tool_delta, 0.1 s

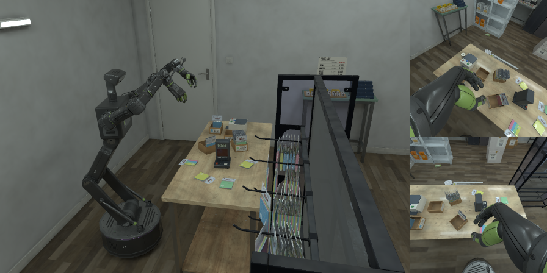R -188 636 2083, 8 85 51, 80 25 -54, 19, tips 15 30 124, 24 64 125, 7 64 125, -10 40 66, -21 39 59. L -120 618 2375, 23 74 -63, -77 -25 -58, 19, tips 15 -30 124, 24 -64 125, 6 -64 125, -10 -40 66, -21 -39 59. Base. Camera 1091, -2 40 91, 100 4 0

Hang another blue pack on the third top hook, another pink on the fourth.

R516530541492502510501t499499500i500500500r500500500l500500500 L488442518512503488500t500501500i500500500r500500500l500500500 B500500500
